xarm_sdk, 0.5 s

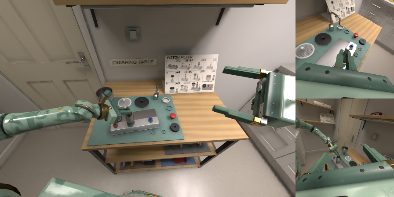R 377 -134 445, 30 95 -7, 89 -25 39, 110. L 448 186 179, 59 -58 -57, -70 -71 0, 10. Base. Camera 129 16 626, 69 14 -71, 20 -98 0
right.set_servo_cartesian([376.8, -134.0, 445.0, 100.8, -66.8, 152.7])
right.set_gripper_position(850)
left.set_servo_cartesian([447.9, 185.8, 179.2, -180.0, -55.5, -44.7])
left.set_gripper_position(74)
base.move(0.0, 0.0, 0.0)

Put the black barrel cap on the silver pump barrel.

right.set_servo_cartesian([377.0, -134.0, 444.9, 100.7, -66.8, 152.7])
left.set_servo_cartesian([440.4, 193.2, 189.4, -179.9, -55.5, -44.8])
left.set_gripper_position(191)
